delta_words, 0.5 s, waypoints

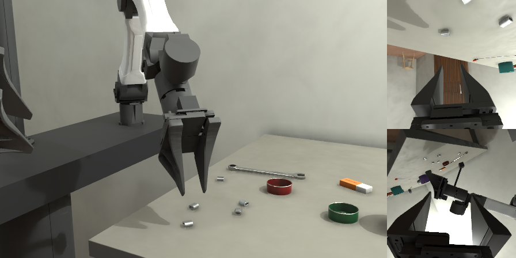R -255 158 648, 82 34 46, -27 -46 84, 75. L -3 256 670, 25 66 -71, 94 0 33, 33. Camera 327, 0 23 97, 100 1 0

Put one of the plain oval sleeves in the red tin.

R right 0 L left 10 down 43 away 29 tipaway 2 tipleft 1
